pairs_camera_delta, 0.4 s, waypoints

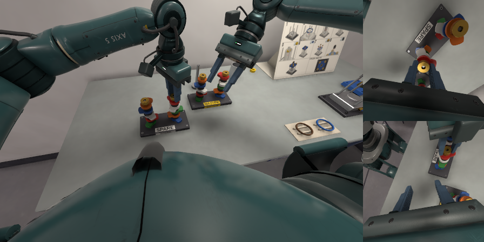R 116 -119 379, -44 79 43, -66 -60 44, 54. L -25 -88 414, 1 59 80, -62 -63 47, 27. Base. Head -11 53. Camera 427, 0 -60 -80

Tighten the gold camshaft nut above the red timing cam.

R: position x=+0 y=+0 z=+0 rotation rx=+0.1 ry=+0.0 rz=+0.0 | L: position x=+0 y=+1 z=-1 rotation rx=+0.0 ry=+1.6 rz=+2.6 grip=+10 | base forward=+0 left=+0 turn_left=+0.0 | head pan=-0.1 tilt=-0.1
